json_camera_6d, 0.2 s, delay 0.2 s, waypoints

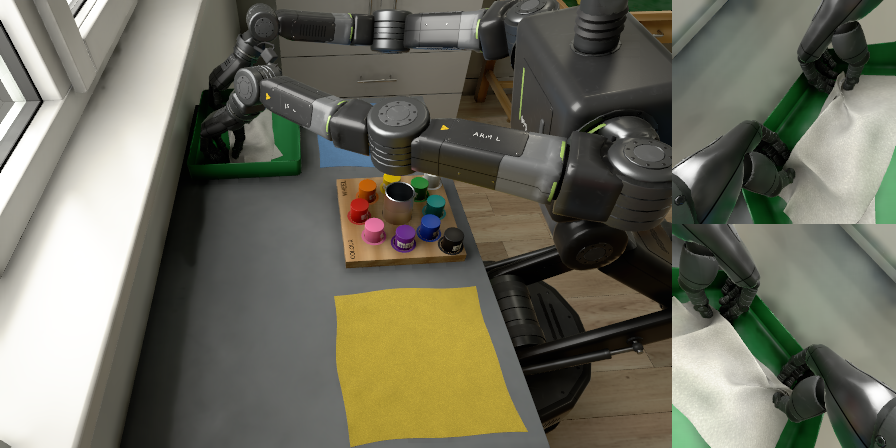R -255 -278 1154, 0 68 73, -92 29 -27, 14, tips 15 34 124, 21 62 125, 4 63 125, -12 61 121, -28 64 109. L -238 -160 1046, 0 68 73, 95 23 -21, 10, tips 15 -34 124, 21 -59 125, 3 -60 125, -13 -61 122, -28 -65 110. Base. Camera 687, 0 -67 -74
{"right": {"position": [-0.255, -0.278, 1.154], "rotation": [0.396, 0.675, -0.622, -0.918, 0.288, -0.272], "gripper": 0.014, "thumb": [0.015, 0.034, 0.124], "index": [0.021, 0.062, 0.125], "middle": [0.004, 0.063, 0.125], "ring": [-0.012, 0.061, 0.121], "little": [-0.028, 0.064, 0.109]}, "left": {"position": [-0.238, -0.160, 1.046], "rotation": [0.314, -0.695, 0.647, 0.949, 0.231, -0.213], "gripper": 0.010, "thumb": [0.015, -0.034, 0.124], "index": [0.021, -0.059, 0.125], "middle": [0.003, -0.060, 0.125], "ring": [-0.013, -0.061, 0.122], "little": [-0.028, -0.065, 0.110]}, "base": [0.000, 0.000, 0.000]}

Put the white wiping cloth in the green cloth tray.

{"right": {"position": [-0.259, -0.278, 1.153], "rotation": [0.396, 0.680, -0.617, -0.918, 0.293, -0.266], "gripper": 0.024, "thumb": [0.014, 0.027, 0.124], "index": [0.021, 0.066, 0.125], "middle": [0.004, 0.066, 0.125], "ring": [-0.013, 0.066, 0.122], "little": [-0.028, 0.068, 0.109]}, "left": {"position": [-0.239, -0.160, 1.046], "rotation": [0.335, -0.694, 0.637, 0.942, 0.248, -0.225], "gripper": 0.025, "thumb": [0.015, -0.027, 0.124], "index": [0.021, -0.066, 0.125], "middle": [0.004, -0.067, 0.125], "ring": [-0.012, -0.066, 0.122], "little": [-0.028, -0.067, 0.109]}, "base": [0.000, 0.000, 0.000]}
